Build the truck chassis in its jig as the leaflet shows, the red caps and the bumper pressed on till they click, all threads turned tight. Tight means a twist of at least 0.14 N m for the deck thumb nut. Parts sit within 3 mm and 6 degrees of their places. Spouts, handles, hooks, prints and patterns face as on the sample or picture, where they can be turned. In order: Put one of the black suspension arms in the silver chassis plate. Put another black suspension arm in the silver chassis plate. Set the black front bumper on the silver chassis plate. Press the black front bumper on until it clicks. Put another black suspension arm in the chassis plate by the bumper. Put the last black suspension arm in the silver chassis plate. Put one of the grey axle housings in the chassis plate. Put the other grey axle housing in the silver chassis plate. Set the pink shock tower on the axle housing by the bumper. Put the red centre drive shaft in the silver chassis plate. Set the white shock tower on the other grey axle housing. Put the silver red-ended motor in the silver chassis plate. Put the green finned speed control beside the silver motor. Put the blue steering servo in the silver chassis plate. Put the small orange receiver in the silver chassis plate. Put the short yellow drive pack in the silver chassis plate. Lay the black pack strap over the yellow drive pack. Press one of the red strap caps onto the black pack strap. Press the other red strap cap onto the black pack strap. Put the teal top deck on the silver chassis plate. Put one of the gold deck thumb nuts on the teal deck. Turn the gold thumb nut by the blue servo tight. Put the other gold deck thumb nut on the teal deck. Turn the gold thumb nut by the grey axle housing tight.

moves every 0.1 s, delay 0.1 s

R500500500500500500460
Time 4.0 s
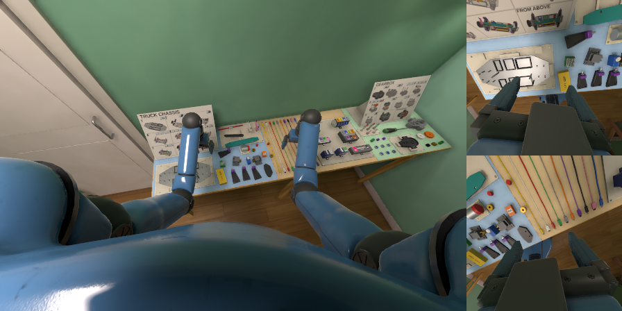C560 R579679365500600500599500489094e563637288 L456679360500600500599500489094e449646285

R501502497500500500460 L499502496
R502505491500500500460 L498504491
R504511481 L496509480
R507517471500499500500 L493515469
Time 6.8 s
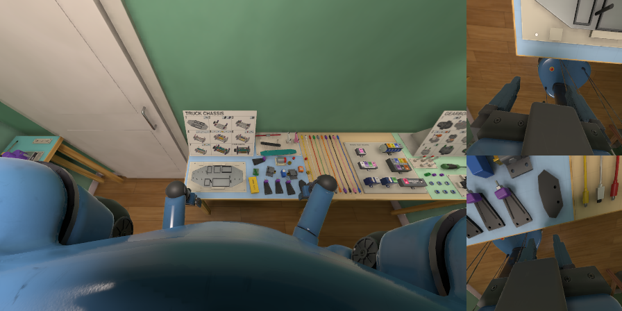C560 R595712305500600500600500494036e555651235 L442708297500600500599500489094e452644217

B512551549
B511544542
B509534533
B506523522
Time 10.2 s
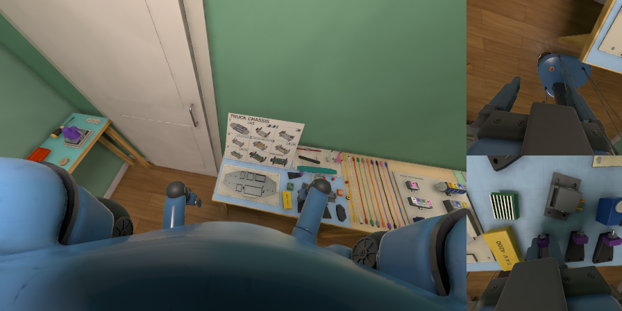C560 R594722306501600500600499494021e551651239 L442708298500600500599500489094e449644218

R496482504
R492476509
R486477516499501500500
R479483523499503500500
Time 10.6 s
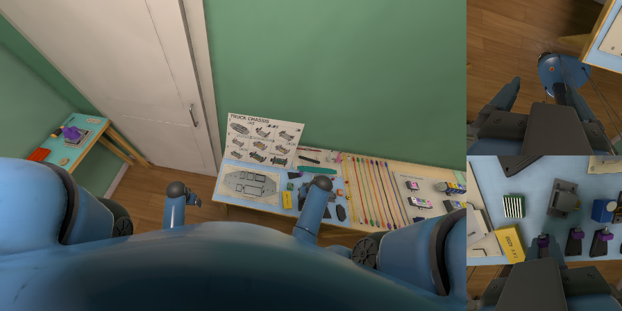C560 R592715308501600500600499494021e551651239 L442708298500600500599500489094e448644218

R471491532500503501500
R466497539500504501500
R463499541500504500500
R462500542501504500500
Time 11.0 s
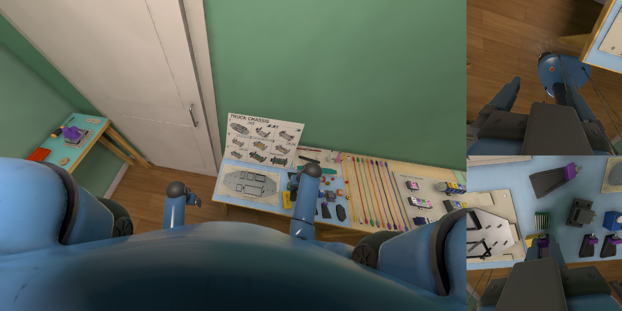C560 R580710321501600499599499489021e554651246 L442708298500600500599500489094e449644218

R463500540501504501500
R466500536500504501500
R473503530500503501500
R480506522501502501500
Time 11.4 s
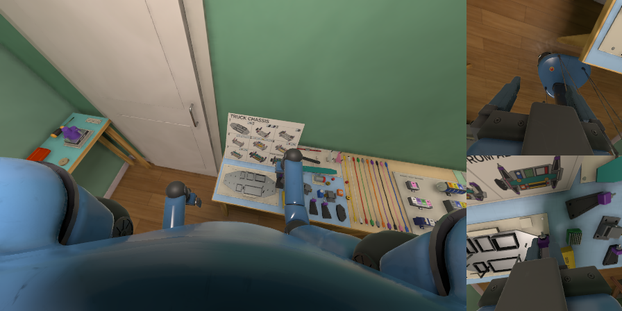C560 R564710338501600499599499483021e555649260 L442708298500600500599500489094e449644218

R488507513
R495507506
R498505502500500500500
hold
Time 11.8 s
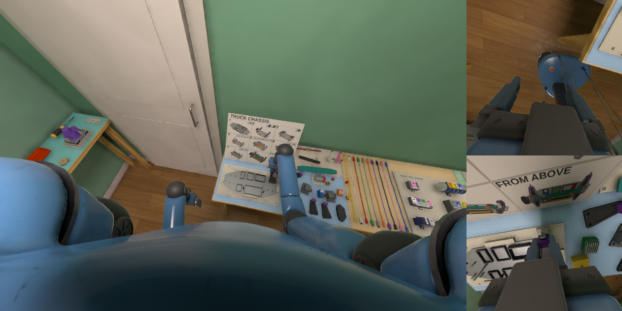C560 R558714345500600500598500481021e554648266 L442708297500600500599500489094e449644218

R500500500
hold
R500500500
R500500500
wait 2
R501500500
R502502500500501500500
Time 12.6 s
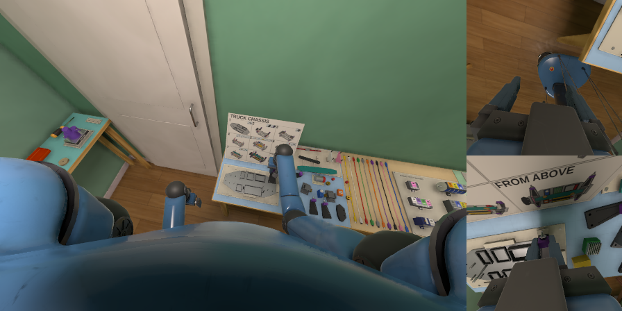C560 R558714346500600500598500481021e554648266 L442708298500600500599500489094e449644218

R502503499
R501504499
R500504500
R500504500
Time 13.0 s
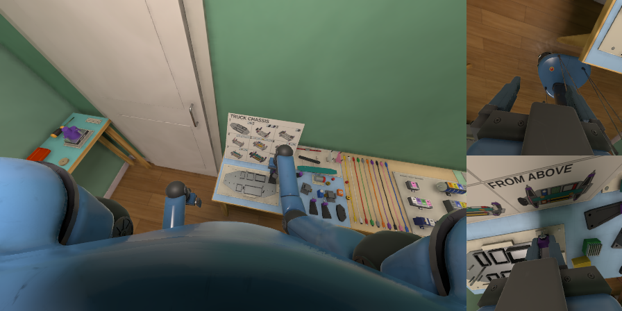C560 R559716345500600499598500480021e554648266 L442708298500600500599500489094e449644218

R500506500
R500508500
R500509500
R500509499
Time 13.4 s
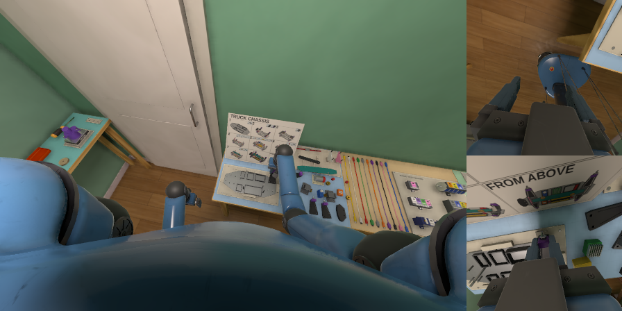C560 R559717346500600498598500480021e555647268 L442708298500600500599500489094e449644218

R500509499
R500509498
R500508498
R500507498
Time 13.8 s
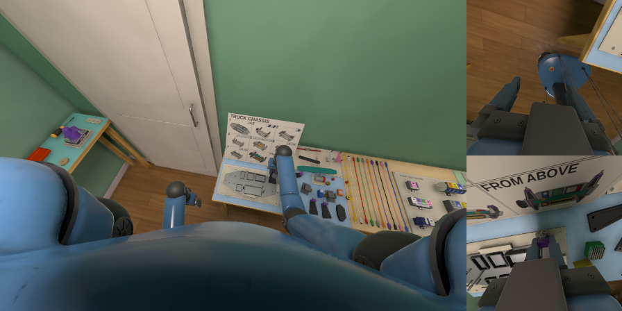C560 R559719346500600499598500480021e554647268 L442708298500600500599500489094e449644218

hold
hold
hold
R500503497
R500501496
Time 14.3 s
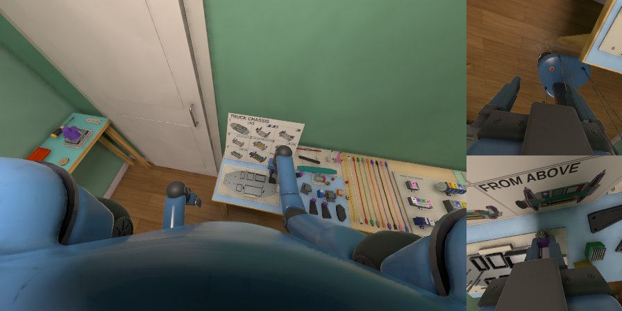C560 R559719346500600499598500480021e554647268 L442708298500600500599500489094e449644218

R501501497
hold
R501502500
R501502501
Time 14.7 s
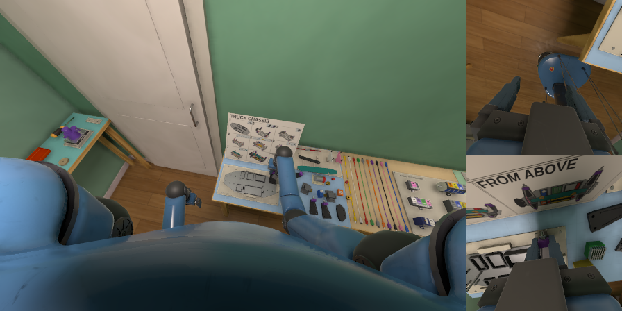C560 R559719345500600499598500480021e554648267 L442708298500600500599500489094e449644218

R500502501
R499501501
hold
R498501500
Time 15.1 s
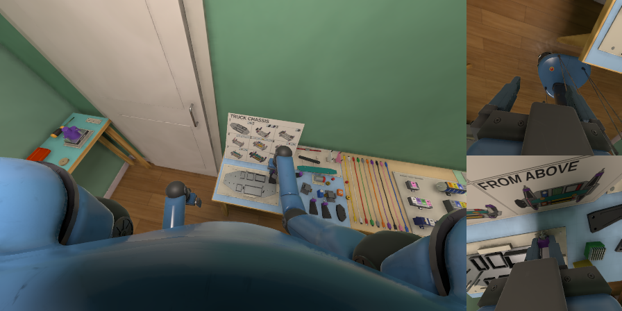C560 R559719346500600499598500481021e554647268 L442708298500600500599500489094e449644218

R498501498
R499501497
hold
R501502497
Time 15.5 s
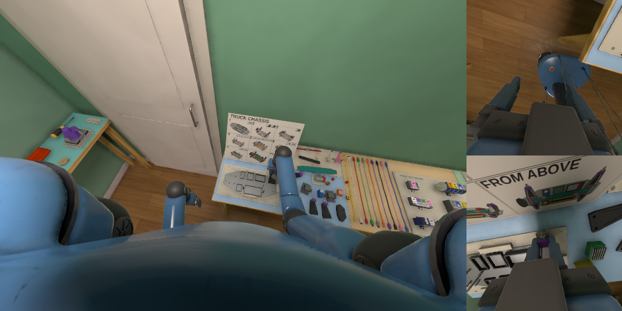C560 R558719346500600499598500480021e554648267 L442708298500600500599500489094e449644218

hold
R501502498
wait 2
R501502499
R501504500
hold
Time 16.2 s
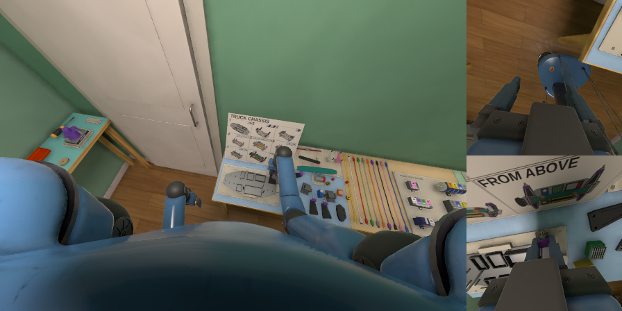C560 R559719345500600499598500480021e554648267 L442708298500600500599500489094e449644218

R501505501
hold
hold
hold
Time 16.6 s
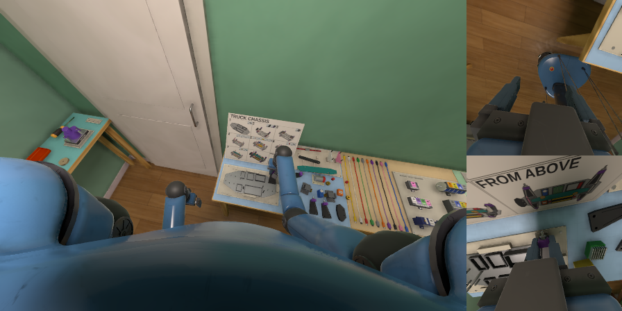C560 R559719346500600498598500480021e555647268 L442708298500600500599500489094e449644218

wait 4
R500500500
R500496500504500499500
R499492501508500498500
R498491501511500498500
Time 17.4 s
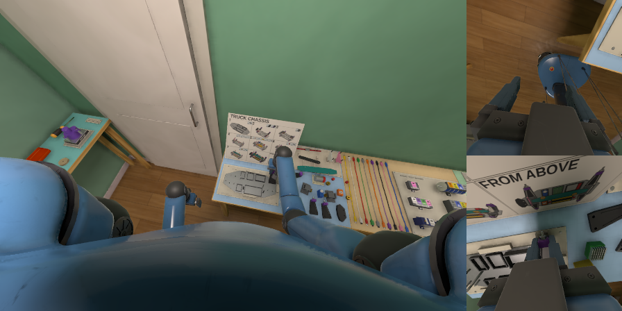C560 R558719345500600501598500480021e554648266 L442708297500600500599500489094e449644218

R497493501511500498500
R498495501508501498500
R499497501505501499500
R500498501
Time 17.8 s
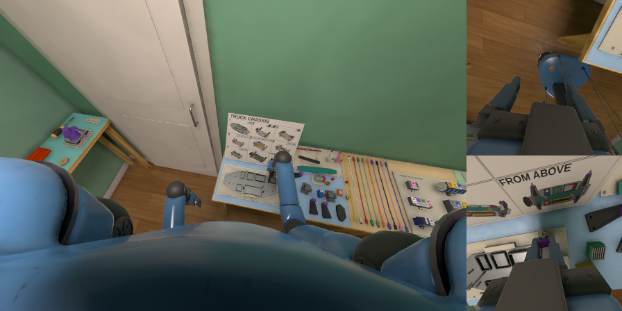C560 R558715346504599516598500480021e553650258 L442708298500600500599500489094e449644218

R500499501501500500500
R500500500
hold
hold
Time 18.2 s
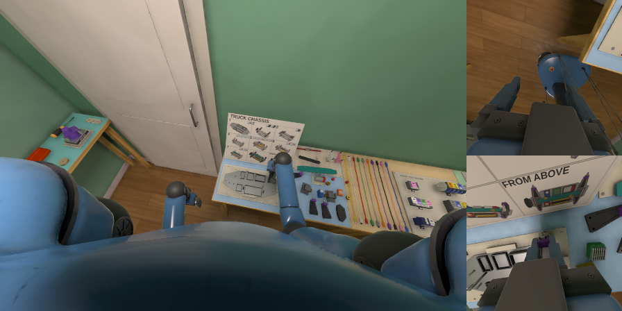C560 R557715346504598518598500479021e553650256 L442708297500600500599500489094e448644218

hold
hold
hold
R500501500
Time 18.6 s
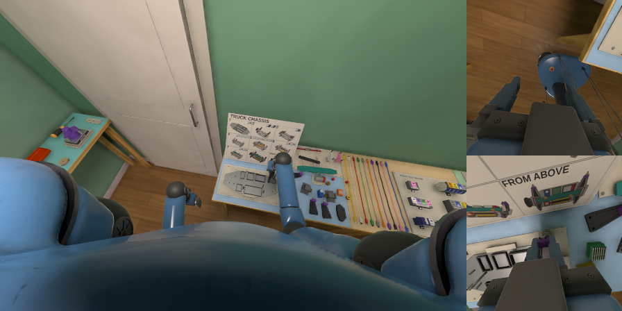C560 R557715346504598518598500479021e553650256 L442708298500600500599500489094e449644218

R500502499501499500500
R500502499
R500503499
R500504500
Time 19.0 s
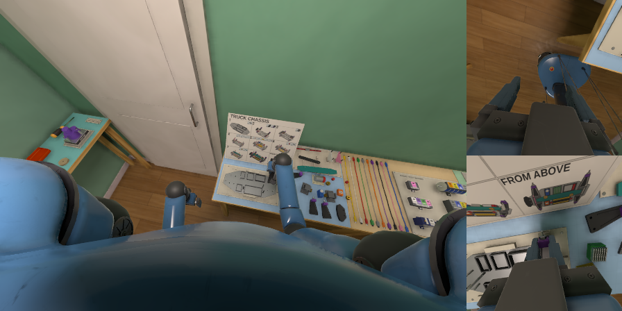C560 R557716346504598519598500480021e553650255 L442708298500600500599500489094e449644218

R500505500
R500505500
R500504500
R500504500
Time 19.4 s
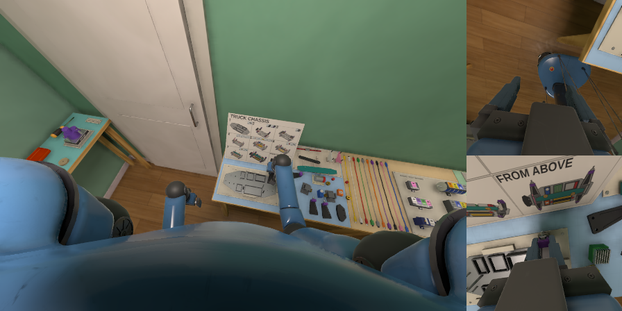C560 R557718346504598519598500480021e553650255 L442708298500600500599500489094e449644218

R500504499
R500504500
R500504500
R500503500
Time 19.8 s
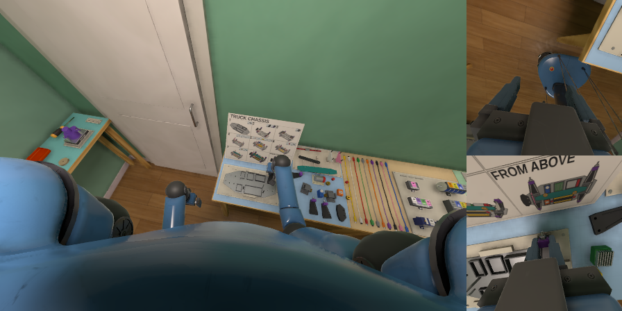C560 R557720346504598519598500480021e553650256 L442708298500600500599500489094e449644218

hold
hold
R500500500500500500510
hold
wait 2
